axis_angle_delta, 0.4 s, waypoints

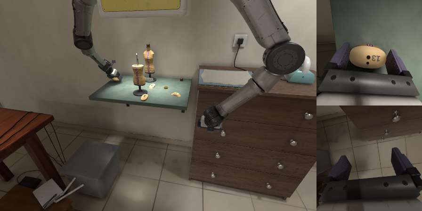R 86 -293 782, 58 0 -82, 0 -100 0, 94. L 529 479 858, 62 -15 -77, -24 -97 0, 83. Base. Camera -644 -200 1340, 83 22 -51, 24 -97 -3

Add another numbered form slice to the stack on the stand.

right position: 0.0 0.1 0.0
left position: -1.5 -5.1 5.6; rotation: 0.04 0.08 -1.00 27.9; gripper: 7.8
base: 0.0 0.0 0.0
